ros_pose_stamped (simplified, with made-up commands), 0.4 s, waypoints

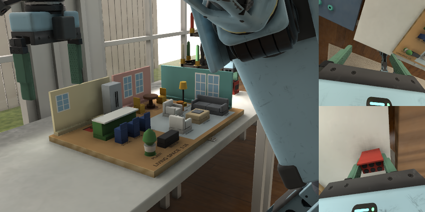R 277 -652 33, 0 0 -100, -19 -98 0, 54. L 385 376 269, 0 1 -100, 0 -100 -1, 110. Base. Camera -3 797 393, 39 -87 -30, -91 -40 -3
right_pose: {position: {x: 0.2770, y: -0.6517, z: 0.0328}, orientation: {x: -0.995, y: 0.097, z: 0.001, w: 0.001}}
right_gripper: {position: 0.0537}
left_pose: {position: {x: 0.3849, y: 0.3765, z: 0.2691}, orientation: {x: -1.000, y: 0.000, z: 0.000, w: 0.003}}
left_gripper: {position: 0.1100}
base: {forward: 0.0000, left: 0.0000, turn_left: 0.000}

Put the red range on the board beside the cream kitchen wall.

right_pose: {position: {x: 0.2821, y: -0.6385, z: 0.0428}, orientation: {x: -0.995, y: 0.095, z: 0.000, w: 0.000}}
right_gripper: {position: 0.0435}
left_pose: {position: {x: 0.3848, y: 0.3758, z: 0.2698}, orientation: {x: -1.000, y: 0.000, z: 0.000, w: 0.000}}
base: {forward: 0.0000, left: -0.0001, turn_left: 0.000}
